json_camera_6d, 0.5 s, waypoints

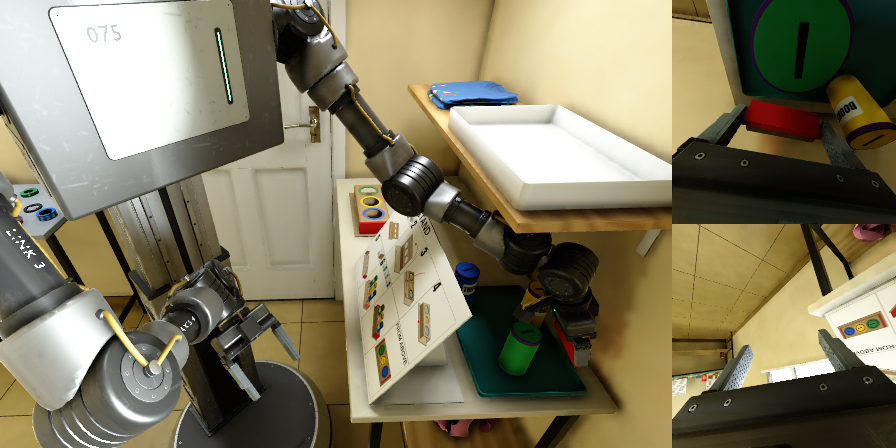R -116 281 656, 60 80 -4, 64 -45 62, 91. L 475 227 712, 39 71 58, 6 -65 76, 101. Base. Camera 700, -1 -82 -57
{"right": {"position": [-0.116, 0.281, 0.656], "rotation": [-0.479, 0.401, 0.781, 0.638, -0.452, 0.623], "gripper": 0.091}, "left": {"position": [0.475, 0.227, 0.712], "rotation": [-0.919, 0.262, 0.296, 0.058, -0.651, 0.757], "gripper": 0.101}, "base": [0.000, 0.000, 0.000]}

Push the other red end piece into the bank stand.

{"right": {"position": [-0.116, 0.281, 0.656], "rotation": [-0.478, 0.401, 0.781, 0.638, -0.452, 0.623], "gripper": 0.091}, "left": {"position": [0.495, 0.132, 0.713], "rotation": [-0.668, 0.453, 0.590, 0.081, -0.744, 0.663], "gripper": 0.099}, "base": [0.000, 0.000, 0.000]}
